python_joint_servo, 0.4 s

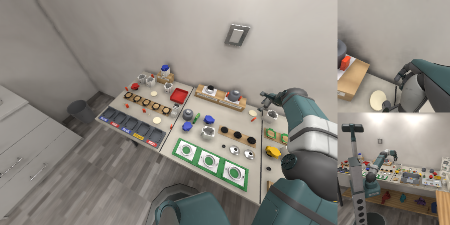R joints -42 53 53 37 11, 614 527 82, -7 10 -99, 84 54 0, 34, tips 15 13 114, 15 80 115, 6 43 73. Torso joints 492. Base. Head 76 55. Camera -43 243 633, 14 56 -82, 97 -24 0
arm.servo_j([-0.732, 0.931, 0.916, 0.639, 0.199])
arm.gripper.move(0.034)
arm.move_thumb(0.015, 0.013, 0.114)
arm.move_index(0.015, 0.080, 0.115)
arm.move_middle(0.006, 0.043, 0.073)
torso.move(0.492)
base.move(0.000, 0.000, 0.000)
head.move(1.328, 0.959)

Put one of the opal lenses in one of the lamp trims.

arm.servo_j([-0.728, 0.953, 0.970, 0.563, 0.264])
arm.gripper.move(0.031)
arm.move_thumb(0.015, 0.015, 0.114)
arm.move_index(0.015, 0.079, 0.114)
arm.move_middle(0.006, 0.043, 0.068)
